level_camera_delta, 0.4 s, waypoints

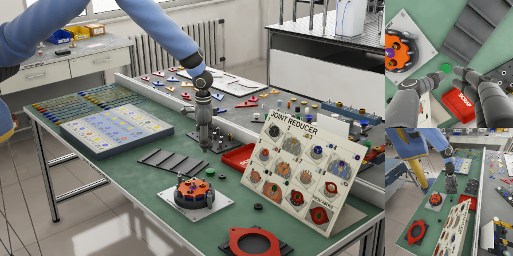R 6 777 1555, -1 100 2, 6 -2 100, 15, tips 0 -20 177, 15 18 178, -15 18 178. Base. Camera 905, -2 41 91, 100 6 0

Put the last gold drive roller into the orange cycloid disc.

R557500635499458499500t500500500i500500500m500500500
